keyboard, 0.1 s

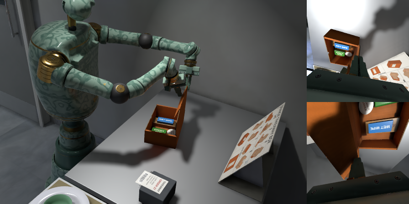R 186 781 1315, 39 89 23, -92 35 18, 0. L 236 785 1391, -6 89 -46, 98 -3 -18, 2. Base. Camera 980, 3 54 84, 100 -6 0

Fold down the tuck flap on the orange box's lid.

R> a8 r7 w2 L> x2
